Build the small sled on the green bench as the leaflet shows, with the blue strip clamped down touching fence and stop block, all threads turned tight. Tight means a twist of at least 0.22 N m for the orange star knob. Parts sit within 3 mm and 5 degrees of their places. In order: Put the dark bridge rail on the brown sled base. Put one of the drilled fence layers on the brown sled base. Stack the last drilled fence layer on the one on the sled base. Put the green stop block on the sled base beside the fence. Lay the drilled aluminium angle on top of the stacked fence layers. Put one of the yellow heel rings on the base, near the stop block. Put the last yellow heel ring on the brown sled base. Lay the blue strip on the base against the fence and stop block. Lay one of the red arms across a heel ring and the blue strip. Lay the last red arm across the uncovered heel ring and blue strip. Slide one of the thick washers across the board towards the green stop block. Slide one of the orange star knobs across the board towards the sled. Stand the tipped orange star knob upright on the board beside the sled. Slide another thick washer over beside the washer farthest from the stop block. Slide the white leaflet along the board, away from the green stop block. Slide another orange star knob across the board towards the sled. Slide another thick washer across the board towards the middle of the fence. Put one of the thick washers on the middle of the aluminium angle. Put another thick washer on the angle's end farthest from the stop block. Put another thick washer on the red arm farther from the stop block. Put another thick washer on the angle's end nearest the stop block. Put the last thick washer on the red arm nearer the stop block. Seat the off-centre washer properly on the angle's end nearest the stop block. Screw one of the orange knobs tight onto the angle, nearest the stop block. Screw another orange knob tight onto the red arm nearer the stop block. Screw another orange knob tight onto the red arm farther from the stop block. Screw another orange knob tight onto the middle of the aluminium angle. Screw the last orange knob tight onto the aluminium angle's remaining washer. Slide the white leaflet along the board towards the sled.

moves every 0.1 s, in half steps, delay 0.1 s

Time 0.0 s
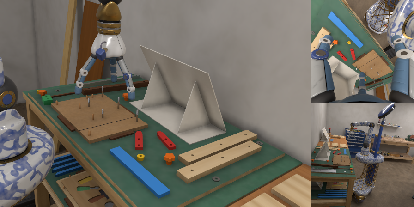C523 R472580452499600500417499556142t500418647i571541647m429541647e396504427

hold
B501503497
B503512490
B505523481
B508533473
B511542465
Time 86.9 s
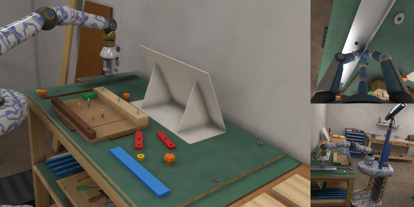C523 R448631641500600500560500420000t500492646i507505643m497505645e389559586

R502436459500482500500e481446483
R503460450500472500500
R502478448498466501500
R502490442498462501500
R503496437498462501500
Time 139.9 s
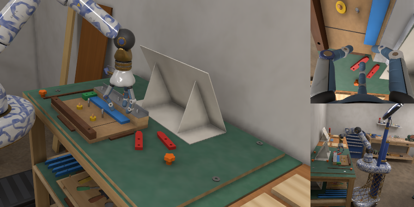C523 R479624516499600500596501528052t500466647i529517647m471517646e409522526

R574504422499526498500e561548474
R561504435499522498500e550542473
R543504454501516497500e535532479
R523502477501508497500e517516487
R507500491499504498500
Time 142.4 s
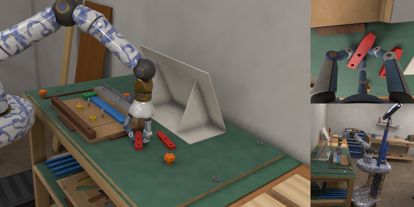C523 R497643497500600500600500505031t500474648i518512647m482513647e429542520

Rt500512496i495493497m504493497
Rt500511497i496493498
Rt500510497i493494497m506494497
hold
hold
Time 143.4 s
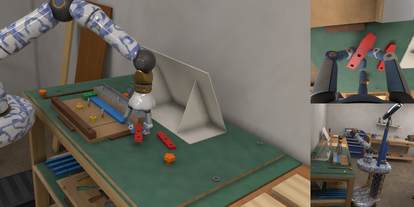C523 R497635497500600500600500505027t500475647i515512645m485512644e425537520

R451464552500530500500
R437486566501536502500i498493497m502494498e444464546
R429496573501536502500e441468547
R426500576501536502500e437468544
R426500576501536502500e437470538
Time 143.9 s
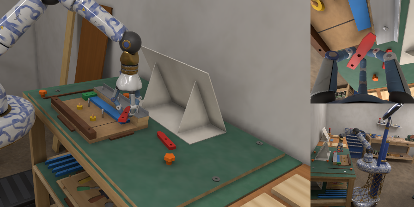C523 R482624512501600500598499480027t500475647i515512644m485512644e411525529

R426500576501538502500i499493499e436474534
R428500575501538502500e436478530
R428500577501536502500e435480526
R426500578501536502500i496495498m503495498e436482523
R426500576501536502500e437484521
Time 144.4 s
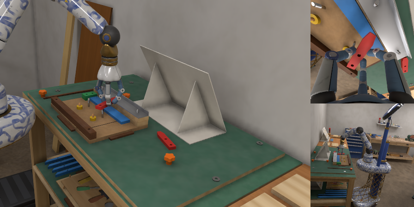C523 R462624532501600500585499448027t500475647i515512645m485512644e393518538

R428500575501536502500e439486518
R431502572501536502500e442490517
R438506563501534502500e450496516
R460516542500520500500e472502517
R482524520500508500500e495508517
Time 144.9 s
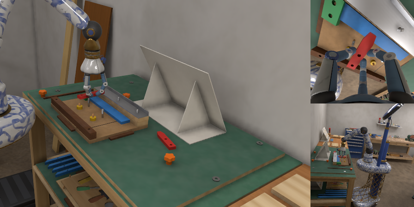C523 R443625552500600500564500423027t500475647i515512645m485512644e377515543

R494520507
hold
hold
hold
hold
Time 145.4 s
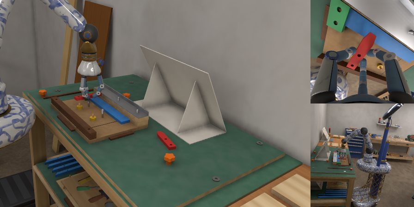C523 R440628554500600500561500421027t500475647i515512645m485512644e376516545

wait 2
R503500501503500503500
R503504503507498508500
R503506503507498508500
R503506501506498504500
R501508502
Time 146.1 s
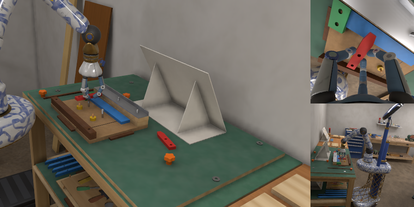C523 R441629555496600503562505421027t500475647i515512645m485512644e379517545

R500510500
R500512500
R500510500i498494498
R500510500
R500510500
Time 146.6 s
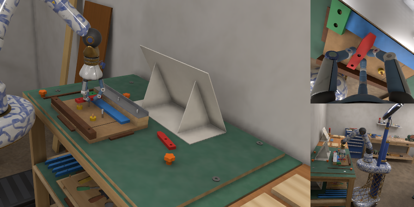C523 R441632555495600505562506422027t500475647i515512645m485512644e381518545

R500510500
R500510500
R500510500
R499510498
R499510498
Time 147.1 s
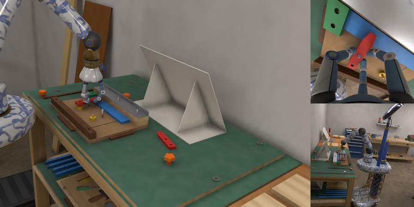C523 R441634555495600505562506422027t500475647i515512645m485512644e382519547

R500510500
R500508500
R500500500
hold
hold
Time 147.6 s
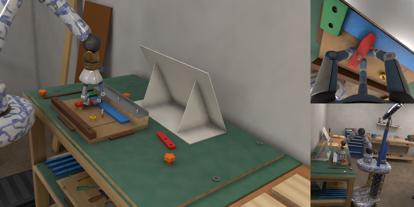C523 R441636555495600505562507422026t500475647i515512644m485512644e383519547

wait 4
Rt500505498i499497499m501498499
Rt500499500i501500500m499500500
Rm499500500
Rt500498500i502501500m498501500
Rt500498500i502501500m498501500
Rt500497500i504502500m496502500
Rt500492499i511504501m490504501
Ri512504502m489504502
Rm490503502
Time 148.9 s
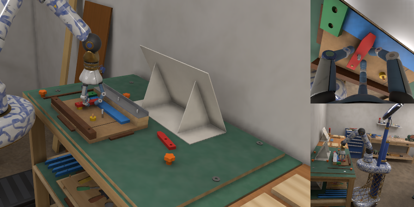C523 R441636555495600505562506422041t500468647i522516645m479516644e383519547

Rt500499500i506501501
Ri504501501m496500501
Ri504501501
Ri505501501
hold
Ri506501501
hold
Ri506501501
R501486502i506501501
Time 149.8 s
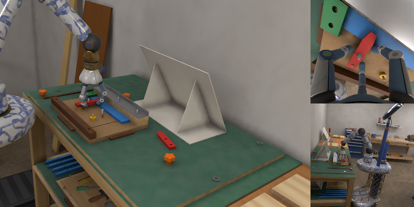C523 R441636555496600505562506422053t500465647i528517646m470517647e383519547

R503462501i507501501
R509438495i502501500
R519420487501498502500i498500500
R540430470500484500500i496500500
R568458452499464498500
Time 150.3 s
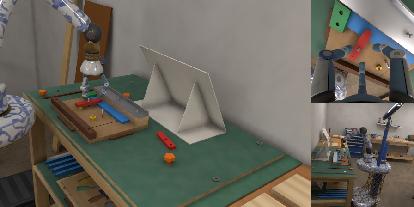C523 R443624554496600505562507422056t500465647i534518647m470517647e380515542

R587482441497454499500
R590496437499454498500
R590500437499454496500
R592500437499456496500
R590500437501456496500e572534487
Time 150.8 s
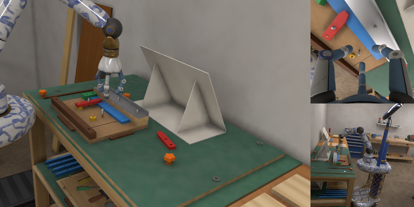C523 R464618539496600503587505451054t500465647i530518647m470517647e395519538

R590500437501456496500
R590500437499456496500
R592500438499456496500
R592500438501456496500
R590500437501456496500
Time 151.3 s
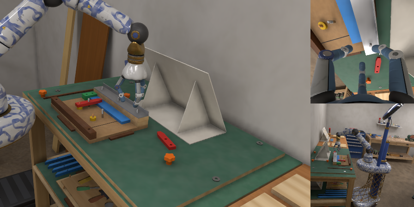C523 R489618523496600501599504491054t500465647i530518647m470517647e415530531

R590500437499456496500
R592500438499458496500
R588508442499460496500
R581516447499462496500
R557526464501472496500
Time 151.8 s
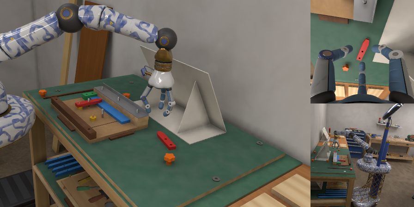C523 R513619506498600500595502530054t500465647i530518647m470517647e434549515

R526536484
R506526498
R501512504499500498500
hold
hold
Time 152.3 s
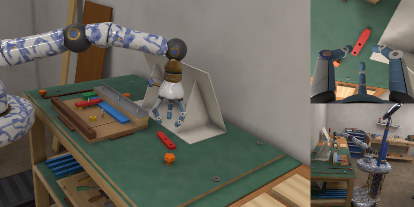C523 R520625502499600500591501542054t500465647i530518647m470517647e440560508

hold
R499522498t500501500i498499499m501499500
R498546494i499499500m501500500
R498560494
R499560496499498498500
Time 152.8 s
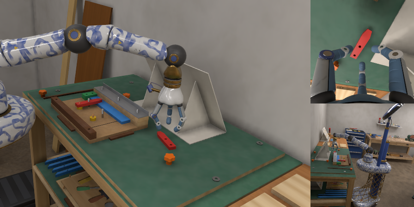C523 R520632501499600500591501542052t500466647i529517647m470517646e440561509

R499554498
R500544500
R500526500
hold
R500500500
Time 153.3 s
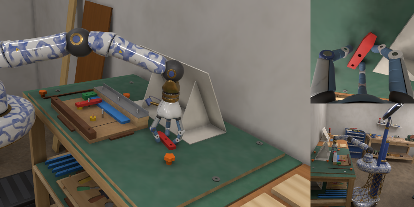C523 R520643501500600500591500542052t500466646i529517647m471517646e441564510

Rt500503500i497498500m502499500
Rt500508500i492496500m507496500
Rt500512500i489494500m510494500
Rt500512500i489494500m510494500
Ri493496500
Rt500502498i497497498m502498498
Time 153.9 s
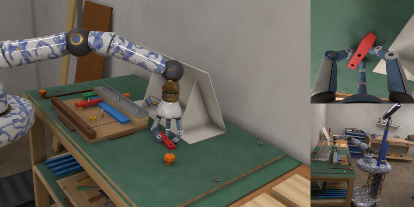C523 R520643501500600500591500542035t500475647i521513647m478514647e441564510

Rt500505496i495494495m504495496
Rt500507496i494493495m505494496
Rt500510496i494493496m506493497
Rt500511497i497494499m504494499
Rt500510497m503494499
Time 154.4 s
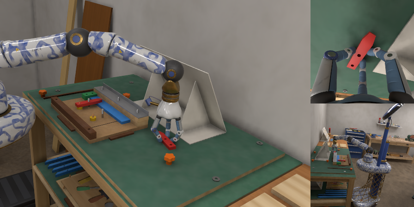C523 R520643501500600500591500542030t500474646i517512645m482512645e441564510

hold
Ri497493498m502493498
R500496500
R500474500
R500446500
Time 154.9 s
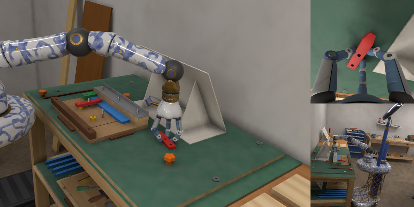C523 R520643501500600500591500542029t500474647i517512646m482512646e441564510

R494416502i499492498m502493498e489466504
R485402505500504500500e481452511
R461412521502522499500
R435438532503544501500m501492498
R412466545501558502500
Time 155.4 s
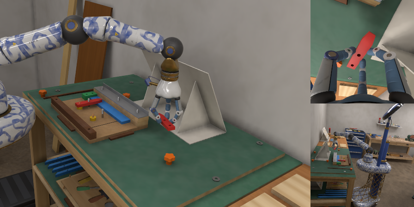C523 R517623503501600500593499536029t500474647i517511646m482512645e436552513

R402488551499564503500
R394496554501568502500
R392500554501568502500
R392500554501568502500e416446554
R392500554499566503500
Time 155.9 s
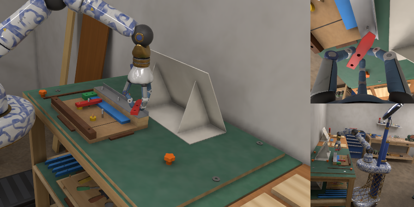C523 R491618515501600501598499479029t500474647i517511645m482511645e415529529

R394502554499566503500
R398506552501566504500
R410520546501558504500
R430538536499544503500
R463546520499524503500t500512496i500493499m501494499
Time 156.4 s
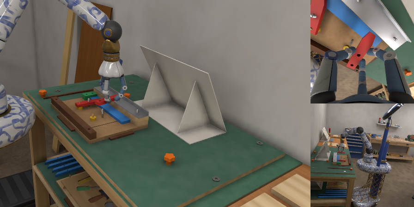C523 R464620529501600501570500428029t500474647i517511645m482511645e393518538

R488542507t500510496i493495497m506496497
R497526499
R499508498
hold
hold
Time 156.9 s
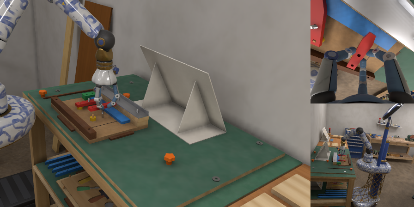C523 R459628531500600500562500421026t500474647i513512645m485512644e393519541

hold
hold
hold
R500500500503502501500
R503502501507502506500
R504504501507502508500
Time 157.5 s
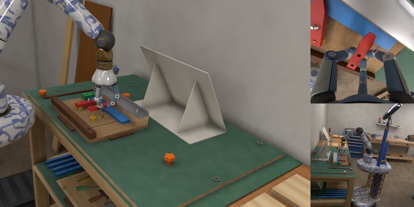C523 R459628531499600501561502421025t500475647i512511644m486512644e393519541

R504508501505502507500
R501510502
R500510500502500499500
R499510498
R500510500
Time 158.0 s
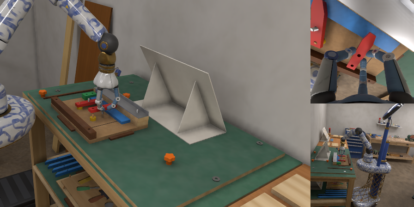C523 R459631531495600505560507420025t500475647i512512644m486512644e397521540

R500510500
R500510500
R500510500
R500510500
R500510500
